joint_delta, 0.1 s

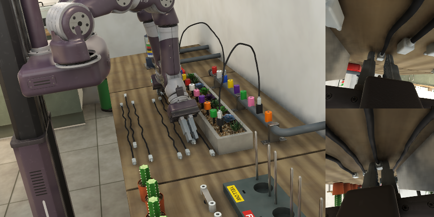R joints -29 73 16 94 -70 44 3, 368 -182 18, 8 -70 -71, 99 13 -1, 11. L joints -7 43 79 48 -73 47 -13, 358 311 19, -2 71 -70, -100 -2 0, 19. Torso joints 834. Base. Camera 133 -1293 589, 13 92 -37, 98 -18 -12

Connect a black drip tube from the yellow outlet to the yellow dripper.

R500501500500501500500489 L499500499500501500499481 B500500500
